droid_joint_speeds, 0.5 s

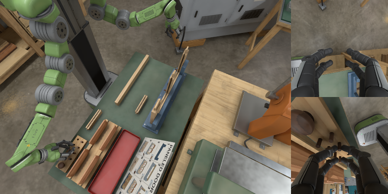R joints 74 25 38 29 142 148 -102, 287 -610 50, 22 44 -87, -89 46 0, 8, tips 18 -11 147, 18 12 147, -18 10 147, -18 -10 147. L joints 21 -23 80 64 127 127 -71, 496 389 170, 26 25 -94, 97 -7 25, 34, tips 19 25 146, 18 -25 146, -18 -26 147, -18 25 147. Torso joints 669. Base. Camera 712 -497 972, -19 38 -91, 88 47 1

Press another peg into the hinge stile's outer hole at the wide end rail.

[0.00, 0.00, 0.00, 0.00, 0.00, 0.00, 0.00, 1.00, 0.000, 0.020, -0.010, 0.000, -0.029, -0.013, 0.000, -0.029, -0.015, 0.000, 0.029, -0.015, 0.00, 0.00, 0.00, 0.00, 0.00, 0.00, 0.00, 0.73, 0.000, 0.000, 0.000, 0.000, 0.000, 0.000, 0.000, 0.000, 0.000, 0.000, 0.000, 0.000, 0.000, 0.000, 0.000, 0.000]
